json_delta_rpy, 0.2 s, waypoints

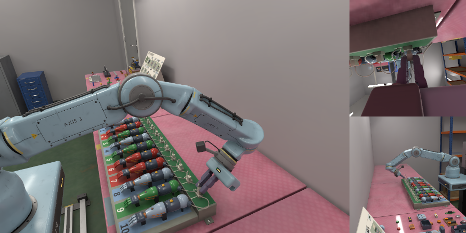R 582 -116 51, -76 -1 -65, 3 -100 -1, 11. Base. Camera 352 -501 492, 34 84 -44, 92 -39 -3

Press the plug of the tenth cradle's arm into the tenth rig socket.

{"arm": {"position": {"x": -0.2, "y": 0.0, "z": -5.3}, "rotation": {"roll": 0.0, "pitch": 0.1, "yaw": -0.1}, "grip": 0.00}, "base": {"forward": 0.0, "left": 0.1, "turn_left": 0.0}}
